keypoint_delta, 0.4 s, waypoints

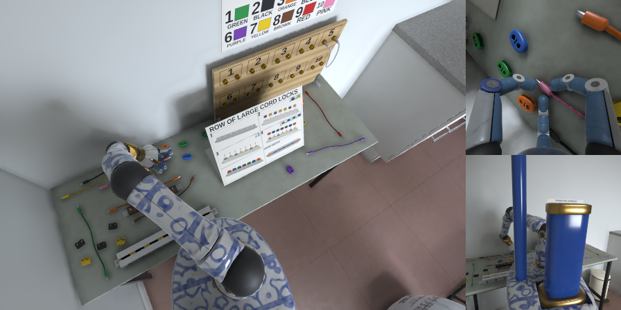R -252 1009 430, 48 84 26, -74 55 -40, 24, tips 0 -20 133, 18 10 132, -17 10 132. Base. Camera 1016, 4 91 41, 100 -4 0

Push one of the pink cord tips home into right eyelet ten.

R501503500493505496506495503t500505500i496498501m504498501 B500500500
